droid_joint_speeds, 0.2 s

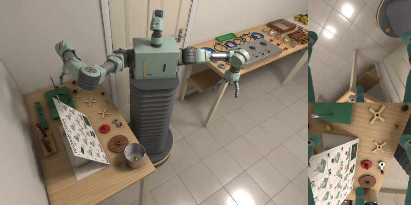R joints 109 20 68 134 33 107 -101, 115 -499 288, 0 0 -100, 0 100 0, 140, tips 0 -78 147, 68 39 147, -68 39 147. L joints 134 97 -101 133 -138 157 -116, 244 443 285, 0 0 -100, 0 -100 0, 142, tips 0 82 147, 71 -41 147, -71 -41 147. Torso joints 430. Base. Camera 1067 -222 1113, -66 16 -73, 16 98 7

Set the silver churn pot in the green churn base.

[-0.06, -0.07, 0.03, -0.02, -0.01, 0.04, 0.08, 0.02, 0.000, 0.000, 0.000, 0.000, 0.000, 0.000, 0.000, 0.000, 0.000, 0.02, -0.06, -0.11, -0.07, 0.07, -0.13, 0.10, 0.00, 0.000, 0.000, 0.000, 0.000, 0.000, 0.000, 0.000, 0.000, 0.000, 0.000, -0.075, -0.037, 0.43]
